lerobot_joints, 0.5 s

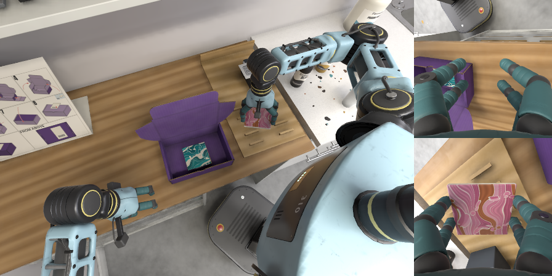R joints 60 68 -66 133 89 -100 36, 309 -227 1017, -20 -1 -98, 87 46 -18, 85, tips 19 -52 133, 19 50 134, -19 49 134, -19 -52 133. L joints 67 67 -65 116 98 -92 -75, 398 232 1051, -13 -22 -97, 51 82 -26, 46, tips 18 31 131, 19 -31 131, -19 -31 131, -19 31 131. Torso joints 783. Base. Camera 231 158 1638, 24 -30 -92, -77 -64 1
{"right_j1.pos": 59.7, "right_j2.pos": 67.8, "right_j3.pos": -66.1, "right_j4.pos": 133.1, "right_j5.pos": 88.9, "right_j6.pos": -100.1, "right_j7.pos": 36.4, "right_grip.pos": 76, "right_thumb_x.pos": 18.6, "right_thumb_y.pos": -51.9, "right_thumb_z.pos": 133.2, "right_index_x.pos": 18.6, "right_index_y.pos": 49.6, "right_index_z.pos": 133.8, "right_middle_x.pos": -18.6, "right_middle_y.pos": 49.4, "right_middle_z.pos": 133.9, "right_ring_x.pos": -18.6, "right_ring_y.pos": -51.8, "right_ring_z.pos": 133.5, "left_j1.pos": 66.8, "left_j2.pos": 67.3, "left_j3.pos": -65.0, "left_j4.pos": 115.6, "left_j5.pos": 97.8, "left_j6.pos": -92.5, "left_j7.pos": -74.7, "left_grip.pos": 42, "left_thumb_x.pos": 18.5, "left_thumb_y.pos": 31.1, "left_thumb_z.pos": 131.2, "left_index_x.pos": 18.6, "left_index_y.pos": -31.5, "left_index_z.pos": 131.1, "left_middle_x.pos": -18.6, "left_middle_y.pos": -31.1, "left_middle_z.pos": 130.7, "left_ring_x.pos": -18.6, "left_ring_y.pos": 30.9, "left_ring_z.pos": 131.1, "t1.pos": 783.4, "forward.pos": 0.0, "left.pos": 0.0, "turn_left.pos": 0.0}

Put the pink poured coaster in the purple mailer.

{"right_j1.pos": 63.8, "right_j2.pos": 37.9, "right_j3.pos": -73.8, "right_j4.pos": 125.4, "right_j5.pos": 72.8, "right_j6.pos": -101.6, "right_j7.pos": 33.0, "right_grip.pos": 63, "right_thumb_x.pos": 18.6, "right_thumb_y.pos": -45.1, "right_thumb_z.pos": 134.0, "right_index_x.pos": 18.6, "right_index_y.pos": 36.9, "right_index_z.pos": 134.5, "right_middle_x.pos": -18.6, "right_middle_y.pos": 35.3, "right_middle_z.pos": 134.6, "right_ring_x.pos": -18.6, "right_ring_y.pos": -37.0, "right_ring_z.pos": 134.4, "left_j1.pos": 66.7, "left_j2.pos": 67.5, "left_j3.pos": -65.0, "left_j4.pos": 115.7, "left_j5.pos": 97.8, "left_j6.pos": -92.4, "left_j7.pos": -74.7, "left_grip.pos": 41, "left_thumb_x.pos": 18.5, "left_thumb_y.pos": 30.5, "left_thumb_z.pos": 131.0, "left_index_x.pos": 18.6, "left_index_y.pos": -31.3, "left_index_z.pos": 131.4, "left_middle_x.pos": -18.6, "left_middle_y.pos": -31.8, "left_middle_z.pos": 130.7, "left_ring_x.pos": -18.6, "left_ring_y.pos": 30.9, "left_ring_z.pos": 130.8, "t1.pos": 783.5, "forward.pos": 0.0, "left.pos": 0.1, "turn_left.pos": 0.0}
